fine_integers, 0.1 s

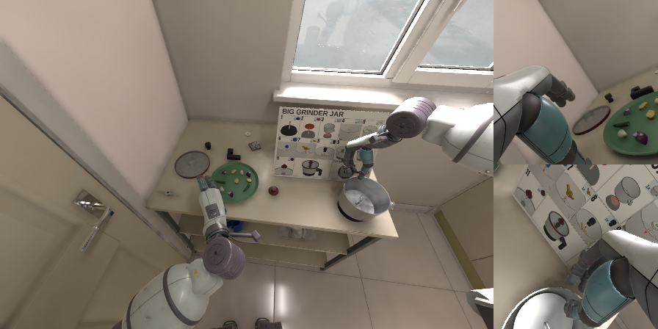R 517 -437 965, -39 -10 -91, 90 18 -40, 23, tips 21 36 153, 34 80 155, 9 80 155. L 476 97 919, 60 22 -77, -72 -26 -64, 119, tips 21 14 152, 30 -130 154, 6 -130 154. Base. Camera 142 -6 1511, 63 -5 -78, -7 -100 0
51696,-43679,96534,-17989,-22129,4818,2305,2137,3634,15318,3418,7993,15473,870,7965,15481,47574,9744,91867,-20611,14534,-5252,11900,2144,1356,15193,2990,-12966,15357,579,-13017,15447,0,0,0

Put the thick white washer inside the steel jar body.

51675,-43656,96536,-17985,-22129,4820,3336,2137,2334,15518,3218,9593,15773,770,6765,14481,47562,9750,91889,-20612,14532,-5258,11900,2136,1347,15195,2996,-12956,15361,581,-13006,15449,1,13,2
